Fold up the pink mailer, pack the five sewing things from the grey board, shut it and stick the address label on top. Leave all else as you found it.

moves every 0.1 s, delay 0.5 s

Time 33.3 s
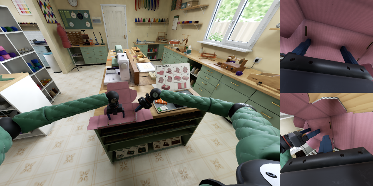C537 R490646385432573489571568517000e643604340 L451657373500600500598500521100e344597306 E486536

R491507527
R489505517
R489502506e486502510
R483501497
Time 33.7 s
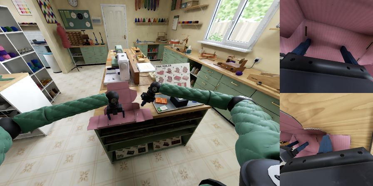C537 R502649404456590503587543524000e639596346 L451657373500600500598500521100e344597306 E486536

R478500489
R485497477499500503500
R497491468497500507500
R502489464493500513500
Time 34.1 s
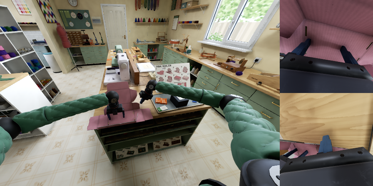C537 R499651412458590503588540525000e634597350 L451657373500600500598500521100e344597306 E486536

R499489465490499517500
R492490470489498519500e514512483
R484491474490498519500
R477494480492499516500
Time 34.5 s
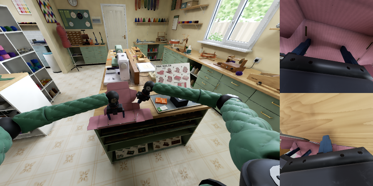C537 R493650405455589502587543524000e631598352 L451657373500600500598500522100e345597306 E486536

R473497486494499511500
R472499493496499506500
R478500496
R497500486500500499500
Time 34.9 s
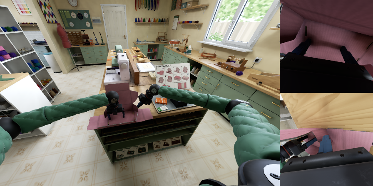C537 R491646392435575490573566518000e640602344 L451657373500600500598500521100e344597306 E486536

R517498475501500497500
R528498477501500497500
R530498488501500497500e522487487
R539501498501500497500e525484484
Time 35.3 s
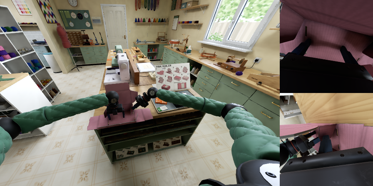C537 R481646388425565484563576513000e637608343 L451657373500600500598500521100e344597306 E486536

R551502501501500496500
R558504498500500495500
R559504494500499495500
R556506490501499495500
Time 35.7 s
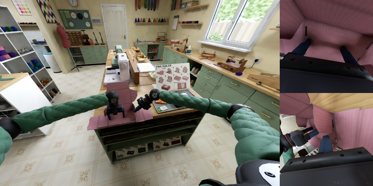C537 R488646380427567485566574514000e642606340 L451657373500600500598500521100e344597306 E486536

R554507489501500495500
R544507490501500496500
R531505492500500497500
R516504495500500498500
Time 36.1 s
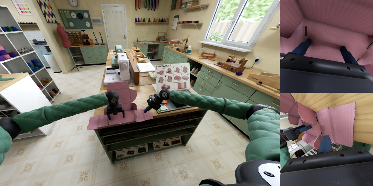C537 R509647380432572486570570515000e656598329 L451657373500600500598500521100e344597306 E486536

R506504497
R500505498
R496508497500500499500e496502506
R484519495e489512513
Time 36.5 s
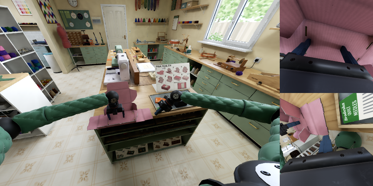C537 R530650376436575487574566516000e668588316 L450657374500600500598500521100e344597306 E486536

R474528493
R476525493
R484509496
R487482497
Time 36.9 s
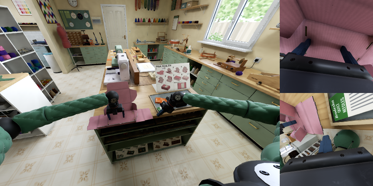C537 R533652375437576487575565516000e670587313 L451657374500600500598500521100e344597306 E486536

R486457496
R476447494
R469449493
R464453492
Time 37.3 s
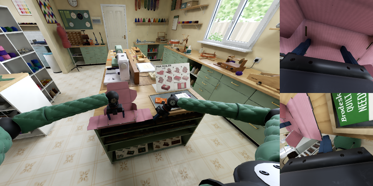C537 R524662373437577486575564516000e666593318 L451657373500600500598500521100e344597306 E486536

R459458491e476504530
R453472490e470509534
R447482488e462515537
R444496487e457520537
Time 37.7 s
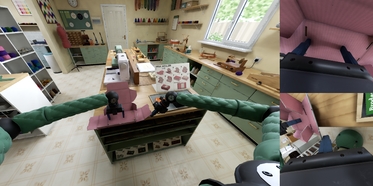C537 R517646372437577487575564516000e664591321 L450657374500600500598500521100e344597306 E486536

R448505488
R467506492
hold
hold
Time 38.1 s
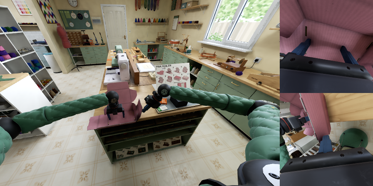C537 R500632368437577487575564516000e655593332 L451657374500600500598500521100e344597306 E486536

hold
hold
hold
hold
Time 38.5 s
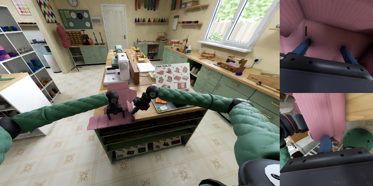C537 R484633364437577487575564516000e641600344 L451657373500600500598500521100e345597306 E486536

R521495504
R543489509501498499500
R545485512506491497500
R531485512511484495500
R517486513514479492500
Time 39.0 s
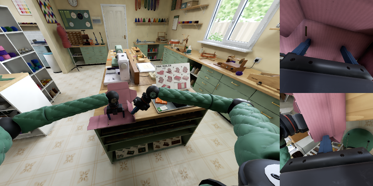C537 R484633364437577487575564516000e640600344 L451657373500600500598500521100e344597306 E486536

R508487511514477491514
R502487510515476491507e483491520
R500489509515476491509e481490521 L499510497
R496491508514477492500 L499503497500501498500
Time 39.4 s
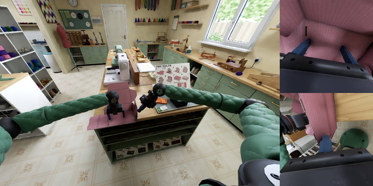C537 R498629368440579486575561526000e650592337 L451657374500600500598500521100e344597306 E486536

R493493507513478492509 L499495496501500497474
R487496505512477491500 L498486496501500495500
R481498504511476491508 L496479495501500493460
R472502503510474491500 L491478494502500490464
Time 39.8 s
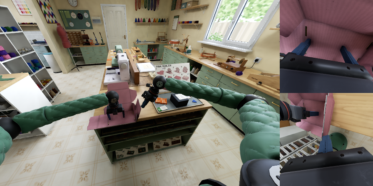C537 R502624373455588486567543561005e645588344 L451657373500600500598500521100e344597306 E486536

R466506502509474490514 L486481491503500487461
R461509501508474489500e443499534 L479485490504500482500
R461512502507474489513e442497531 L474489487505500478482
R462517502506474490500 L469494482505500476500
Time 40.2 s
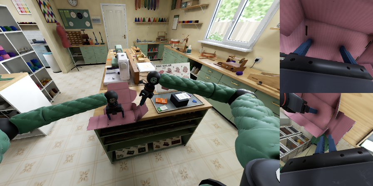C537 R498622375470595490545523586021e634586352 L450654372504600501598495521073e341596301 E486536

R465523501506477491512 L467496476505500476493e465505430
R473534501505484494500 L466499472505500477500
R483544501503490497504 L466501469505500479500
R491553500 L468504468504500480500
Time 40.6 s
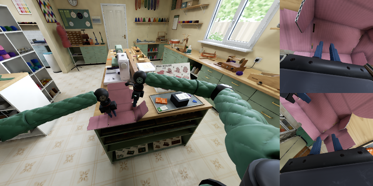C537 R486624377485599493515509598035e618586363 L445647369522598505595478521023e332596291 E486536

R495554500501499500500 L472504467504500481500
R498539500e493518497 L483505467503500486500
R500522500 L493507466502500492500
R501513500 L503507468501500496500
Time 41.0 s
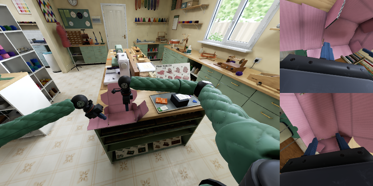C537 R472635378499600499483501599060e599587371 L433646360553584511582446518000e318598261 E486536

R502511499 L510506472
R502512499 L513505481
L513504493
L521503504e505511519
